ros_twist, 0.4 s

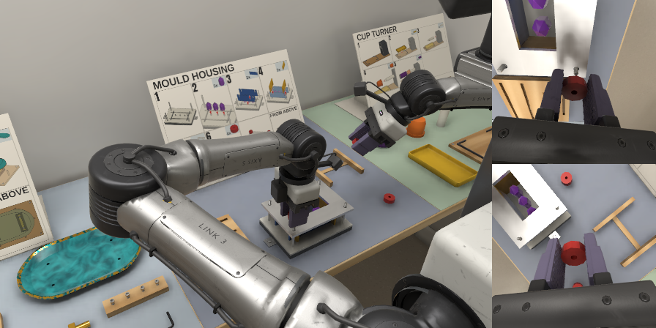R 487 -169 171, 39 50 -77, 85 -51 9, 26. L 420 60 110, 0 0 -100, -99 13 0, 27. Base. Camera -74 454 693, 70 -40 -59, -50 -86 -1

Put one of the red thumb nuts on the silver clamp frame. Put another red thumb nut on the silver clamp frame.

right_twist: {linear: {x: 0.040, y: 0.131, z: -0.079}, angular: {x: -0.97, y: 0.46, z: 0.53}}
right_gripper: {position: 0.000}
left_twist: {linear: {x: 0.000, y: 0.000, z: 0.000}, angular: {x: 0.00, y: 0.00, z: 0.00}}
left_gripper: {position: 0.000}
cmd_vel: {linear: {x: 0.000, y: 0.000}, angular: {z: 0.000}}
